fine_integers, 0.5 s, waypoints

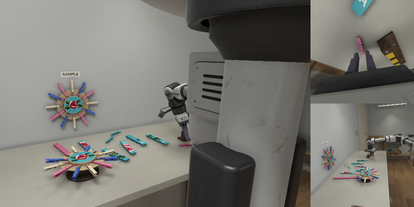R 742 -371 50, -15 -28 -95, 87 -49 0, 20. Base. Camera 33 285 398, 81 -54 -20, -55 -83 2
74171,-37107,4983,25365,14904,-4193,2029,0,0,0

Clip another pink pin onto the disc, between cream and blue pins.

73735,-37615,1356,25312,14947,-4174,2029,-5,0,0
